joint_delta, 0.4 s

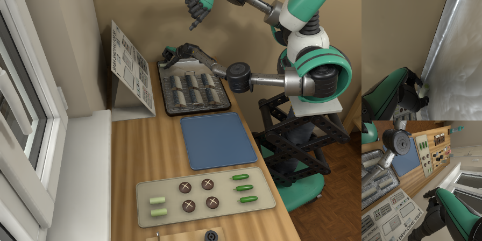R joints 124 10 -59 73 84 -98 -56, 535 33 419, 70 -22 -69, -16 88 -44, 72, tips 15 -12 123, 15 105 124, 6 43 74, -10 40 66, -21 40 59. L joints 86 -15 -85 44 45 -34 -17, 661 -238 20, 64 6 -76, -20 98 -8, 14, tips 15 -26 124, 15 -65 125, 7 -45 63, -10 -43 56, -22 -42 51. Torso joints 183. Base. Camera 524 1075 890, 3 -72 -70, -100 -4 0

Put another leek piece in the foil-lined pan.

L520512513529509472499503t500502500i500494500m500500501r500500501 B500500500
